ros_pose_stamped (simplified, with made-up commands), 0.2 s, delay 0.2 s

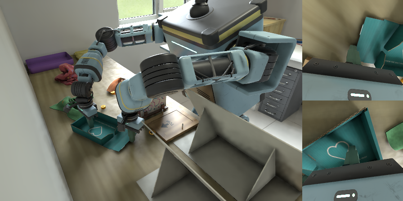R 540 -193 814, 0 -1 -100, 28 -96 1, 0. L 397 -1 818, 2 -2 -100, 53 -85 3, 0. Base. Camera 594 631 1434, -36 -76 -54, -89 45 -4
right_pose: {position: {x: 0.5403, y: -0.1935, z: 0.8138}, orientation: {x: 0.990, y: 0.142, z: -0.002, w: 0.003}}
right_gripper: {position: 0.0000}
left_pose: {position: {x: 0.3970, y: -0.0010, z: 0.8182}, orientation: {x: 0.961, y: 0.276, z: 0.004, w: 0.013}}
left_gripper: {position: 0.0000}
base: {forward: 0.0000, left: 0.0000, turn_left: 0.000}

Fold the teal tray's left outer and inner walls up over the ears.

right_pose: {position: {x: 0.5391, y: -0.1931, z: 0.8020}, orientation: {x: 0.990, y: 0.143, z: -0.006, w: 0.001}}
left_pose: {position: {x: 0.4031, y: -0.0078, z: 0.8320}, orientation: {x: 0.953, y: 0.268, z: 0.072, w: 0.119}}
base: {forward: 0.0001, left: 0.0000, turn_left: 0.000}
